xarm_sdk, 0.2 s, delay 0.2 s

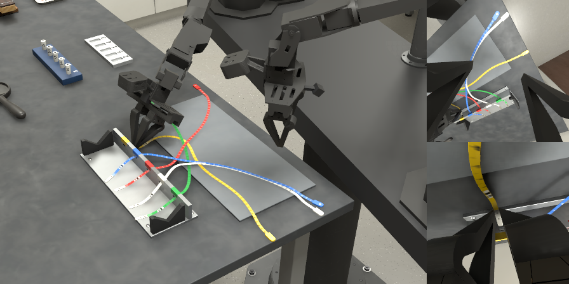R 537 18 21, 58 19 -79, -31 95 0, 6. L 343 295 179, 1 -1 -100, 62 79 0, 65. Camera 842 1137 859, -32 -74 -59, -92 39 1
right.set_servo_cartesian([536.7, 18.4, 20.9, 179.8, 37.6, -162.1])
right.set_gripper_position(82)
left.set_servo_cartesian([343.3, 294.8, 178.6, 179.8, 0.8, 141.9])
left.set_gripper_position(841)

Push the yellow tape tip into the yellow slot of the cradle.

right.set_servo_cartesian([539.8, 21.1, 21.8, 179.9, 37.8, -161.4])
right.set_gripper_position(70)
left.set_servo_cartesian([343.2, 294.9, 178.6, 179.8, 0.7, 141.9])
